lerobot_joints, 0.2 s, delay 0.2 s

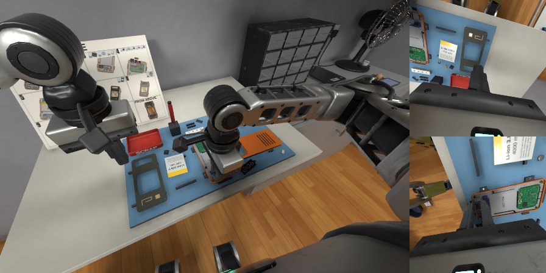R joints 75 38 -82 131 80 -97 -8, 302 -104 48, 0 0 -100, 99 15 0, 16. L joints 103 38 -91 122 103 -90 93, 338 105 140, 0 0 -100, -15 99 0, 0. Torso joints 384. Base. Head -15 47. Camera 117 -20 406, 65 -17 -74, -26 -97 0
{"right_j1.pos": 74.8, "right_j2.pos": 38.3, "right_j3.pos": -81.9, "right_j4.pos": 130.8, "right_j5.pos": 80.2, "right_j6.pos": -96.6, "right_j7.pos": -7.8, "right_grip.pos": 15, "left_j1.pos": 103.3, "left_j2.pos": 38.0, "left_j3.pos": -91.5, "left_j4.pos": 122.5, "left_j5.pos": 102.5, "left_j6.pos": -90.1, "left_j7.pos": 93.2, "left_grip.pos": 0, "t1.pos": 384.0, "forward.pos": 0.0, "left.pos": 0.0, "turn_left.pos": 0.0, "pan.pos": -14.9, "tilt.pos": 47.5}

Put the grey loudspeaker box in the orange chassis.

{"right_j1.pos": 73.1, "right_j2.pos": 38.4, "right_j3.pos": -83.5, "right_j4.pos": 130.4, "right_j5.pos": 77.4, "right_j6.pos": -95.4, "right_j7.pos": -8.2, "right_grip.pos": 10, "left_j1.pos": 103.3, "left_j2.pos": 38.0, "left_j3.pos": -91.5, "left_j4.pos": 122.5, "left_j5.pos": 102.5, "left_j6.pos": -90.1, "left_j7.pos": 93.2, "left_grip.pos": 0, "t1.pos": 384.0, "forward.pos": 0.2, "left.pos": 0.1, "turn_left.pos": 0.0, "pan.pos": -15.0, "tilt.pos": 47.4}
